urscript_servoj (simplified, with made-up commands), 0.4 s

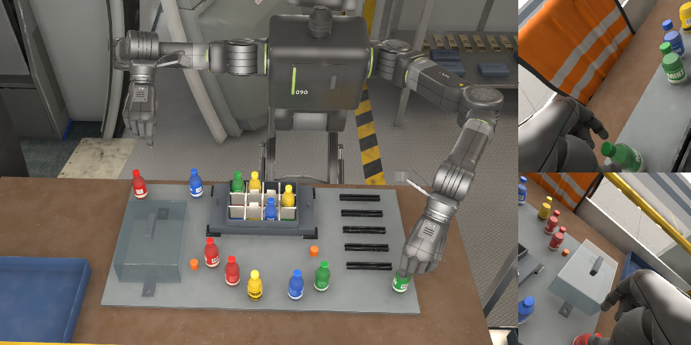R joints 124 91 -78 115 -91 88 -155, 400 -428 214, 6 0 -100, 100 0 6, 20, tips 15 23 125, 15 71 125, 6 44 75, -10 40 66, -22 39 60. L joints 108 33 -94 64 97 -55 0, 692 181 107, 4 -3 -100, -87 50 -5, 19, tips 15 -23 125, 15 -71 126, 6 -43 74, -10 -40 66, -22 -39 59. Torso joints 204. Base. Camera 1336 -132 1087, -69 -2 -73, -3 100 0
right: servoj([2.1640, 1.5806, -1.3621, 2.0127, -1.5818, 1.5384, -2.7091])
right: rq_move(202)
right: set_thumb([0.015, 0.023, 0.125])
right: set_index([0.015, 0.071, 0.125])
right: set_middle([0.006, 0.044, 0.075])
right: set_ring([-0.010, 0.040, 0.066])
right: set_little([-0.022, 0.039, 0.060])
left: servoj([1.8815, 0.5835, -1.6402, 1.1089, 1.6936, -0.9616, 0.0043])
left: rq_move(205)
left: set_thumb([0.015, -0.023, 0.125])
left: set_index([0.015, -0.071, 0.126])
left: set_middle([0.006, -0.043, 0.074])
left: set_ring([-0.010, -0.040, 0.066])
left: set_little([-0.022, -0.039, 0.059])
set_torso([0.204])
set_base([0.000, 0.000, 0.0000])

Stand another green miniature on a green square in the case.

right: rq_move(203)
right: set_thumb([0.015, 0.022, 0.125])
right: set_index([0.015, 0.072, 0.125])
right: set_little([-0.021, 0.039, 0.060])
left: servoj([1.8781, 0.5841, -1.6402, 1.1110, 1.6909, -0.9585, 0.0057])
left: rq_move(228)
left: set_thumb([0.015, -0.029, 0.125])
left: set_index([0.015, -0.064, 0.126])
left: set_ring([-0.010, -0.041, 0.066])
left: set_little([-0.021, -0.039, 0.058])
set_base([0.000, 0.000, -0.0001])
